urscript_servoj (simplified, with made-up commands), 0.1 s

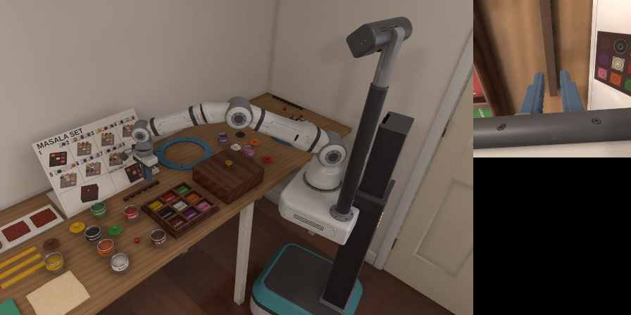R joints -34 63 47 0 70 -45, 665 416 918, 0 1 -100, 98 -19 0, 19. Torso joints 509. Base. Camera -234 1211 1859, 42 -70 -58, -84 -54 5
servoj([-0.6011, 1.0910, 0.8247, 0.0044, 1.2225, -0.7837])
rq_move(211)
set_torso([0.509])
set_base([0.000, 0.000, 0.0000])

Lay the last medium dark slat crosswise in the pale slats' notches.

servoj([-0.6029, 1.1116, 0.8389, 0.0045, 1.1881, -0.7822])
set_base([0.000, 0.000, 0.0004])
